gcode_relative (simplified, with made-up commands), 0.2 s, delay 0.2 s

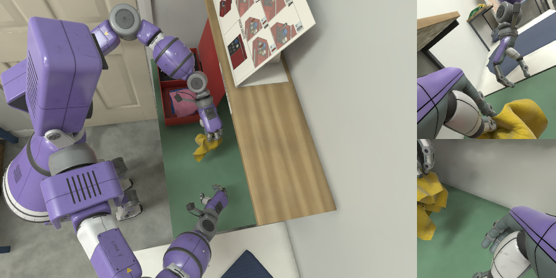R 424 -294 124, -3 51 -86, 100 7 1, 39, tips 15 20 125, 21 74 126, 4 74 125, -13 75 121. L 503 -116 212, 1 -27 -96, -4 96 -28, 0, tips 16 -40 125, 22 -53 126, 1 -51 125, -13 -47 122. Base. Camera 259 -389 1113, 24 28 -93, 89 -43 11

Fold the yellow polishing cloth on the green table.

T1 G91 G1 X1.5 Y15.5 Z-5.1 A1.2 B0.3 C-2.5 S39.3
